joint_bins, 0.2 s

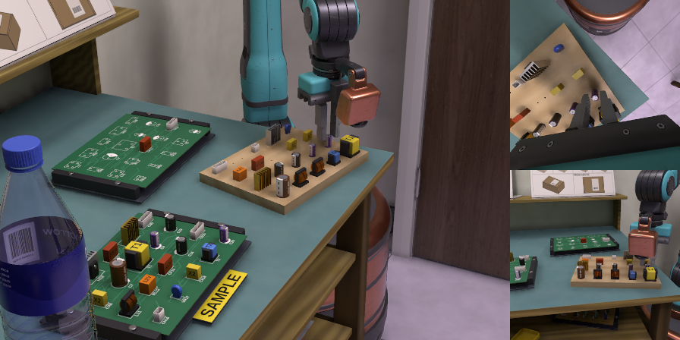R joints -49 -9 116 0 73 -15, 385 368 893, 0 0 -100, -90 44 0, 19. Camera 1655 1109 1582, -72 -52 -46, -58 82 -2

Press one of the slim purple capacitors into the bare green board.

128 128 130 128 126 128 44
